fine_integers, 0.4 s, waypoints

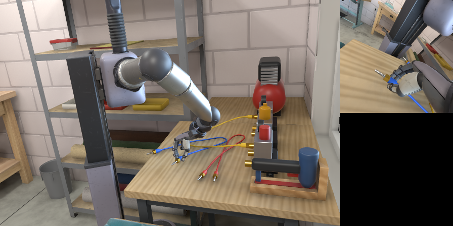R 207 -279 51, -23 -13 -96, -58 81 3, 11, tips 12 27 104, 20 50 105, 5 52 105, -8 34 48. Base. Camera 40 -1217 558, 14 93 -33, 98 -18 -10
20730,-27905,5150,8856,-27381,718,1130,1247,2698,10391,2021,5023,10519,548,5153,10478,-828,3449,4828,0,0,0

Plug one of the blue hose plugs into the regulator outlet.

25073,-28538,6414,13640,-25685,2060,0,1450,4298,9841,1810,4074,10177,448,4401,10128,-826,3490,4797,29,-9,-4
